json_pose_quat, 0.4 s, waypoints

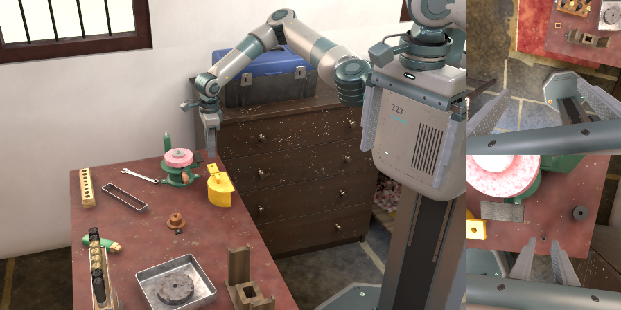R 272 -686 54, 0 0 -100, -40 -92 0, 30. L 501 201 546, 0 0 -100, 0 -100 0, 128. Base. Camera 1123 571 972, -51 -68 -52, -79 61 -1
{"right": {"position": [0.272, -0.686, 0.054], "rotation": [0.001, -0.979, 0.205, 0.000], "gripper": 0.030}, "left": {"position": [0.501, 0.201, 0.546], "rotation": [0.001, -1.000, 0.000, 0.001], "gripper": 0.128}, "base": [0.000, 0.000, 0.000]}

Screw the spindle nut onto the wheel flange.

{"right": {"position": [0.272, -0.686, 0.012], "rotation": [0.000, -0.979, 0.203, 0.000]}, "left": {"position": [0.501, 0.202, 0.546], "rotation": [0.000, -1.000, 0.000, 0.001]}}
